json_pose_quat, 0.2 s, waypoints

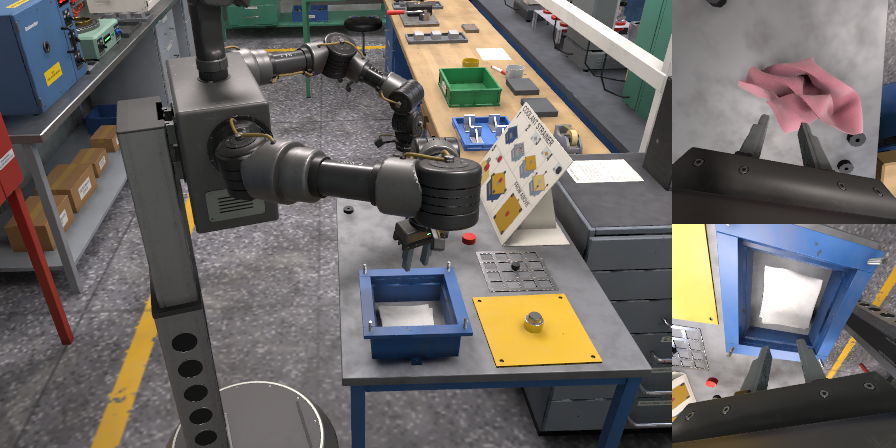R 414 -265 1028, -2 17 -98, -99 -15 0, 36. L 606 255 923, 0 0 -100, 69 73 0, 41. Base. Camera -44 -1238 1814, 23 81 -54, 96 -29 -3
{"right": {"position": [0.414, -0.265, 1.028], "rotation": [0.057, -0.757, 0.648, 0.065], "gripper": 0.036}, "left": {"position": [0.606, 0.255, 0.923], "rotation": [0.001, -0.370, -0.929, 0.001], "gripper": 0.041}, "base": [0.000, 0.000, 0.000]}

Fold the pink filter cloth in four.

{"right": {"position": [0.415, -0.265, 1.028]}, "left": {"position": [0.608, 0.246, 0.898], "rotation": [0.002, -0.573, -0.820, 0.001]}}
